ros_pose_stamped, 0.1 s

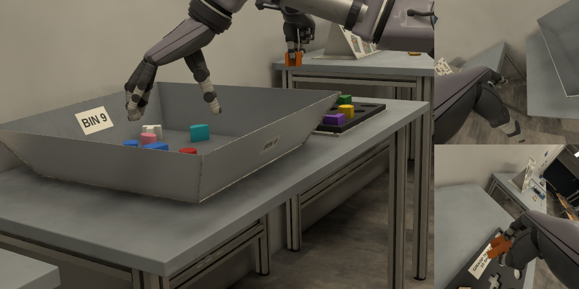R 286 -533 912, 0 0 -100, -34 -94 0, 26, tips 15 23 124, 22 61 125, 5 68 125, -12 43 55, -28 40 50. L 486 386 956, 0 0 -100, -100 0 0, 96, tips 15 12 123, 26 -105 124, 5 -106 125, -16 -106 122, -40 -102 103. Base. Camera 328 1312 1149, 10 -96 -26, -99 -9 -6
right_pose: {position: {x: 0.2858, y: -0.5335, z: 0.9117}, orientation: {x: 0.985, y: -0.173, z: -0.002, w: 0.000}}
right_gripper: {position: 0.0264}
right_thumb: {thumb_x: 0.0147, thumb_y: 0.0231, thumb_z: 0.1244}
right_index: {index_x: 0.0217, index_y: 0.0613, index_z: 0.1250}
right_middle: {middle_x: 0.0050, middle_y: 0.0678, middle_z: 0.1252}
right_ring: {ring_x: -0.0118, ring_y: 0.0433, ring_z: 0.0554}
right_little: {little_x: -0.0278, little_y: 0.0403, little_z: 0.0504}
left_pose: {position: {x: 0.4865, y: 0.3857, z: 0.9555}, orientation: {x: 0.707, y: -0.707, z: 0.000, w: 0.000}}
left_gripper: {position: 0.0960}
left_thumb: {thumb_x: 0.0150, thumb_y: 0.0120, thumb_z: 0.1231}
left_index: {index_x: 0.0259, index_y: -0.1054, index_z: 0.1244}
left_middle: {middle_x: 0.0050, middle_y: -0.1062, middle_z: 0.1253}
left_ring: {ring_x: -0.0161, ring_y: -0.1063, ring_z: 0.1217}
left_little: {little_x: -0.0397, little_y: -0.1020, little_z: 0.1032}
base: {forward: 0.0000, left: 0.0000, turn_left: 0.000}

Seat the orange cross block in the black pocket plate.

right_pose: {position: {x: 0.2813, y: -0.5295, z: 0.9067}, orientation: {x: 0.987, y: -0.158, z: -0.002, w: 0.001}}
right_gripper: {position: 0.0118}
right_thumb: {thumb_x: 0.0160, thumb_y: 0.0384, thumb_z: 0.1204}
right_index: {index_x: 0.0217, index_y: 0.0562, index_z: 0.1235}
right_middle: {middle_x: 0.0050, middle_y: 0.0589, middle_z: 0.1222}
right_ring: {ring_x: -0.0117, ring_y: 0.0429, ring_z: 0.0558}
right_little: {little_x: -0.0276, little_y: 0.0404, little_z: 0.0503}
left_pose: {position: {x: 0.4866, y: 0.3859, z: 0.9557}, orientation: {x: 0.707, y: -0.707, z: 0.000, w: 0.000}}
base: {forward: -0.0002, left: -0.0001, turn_left: 0.000}
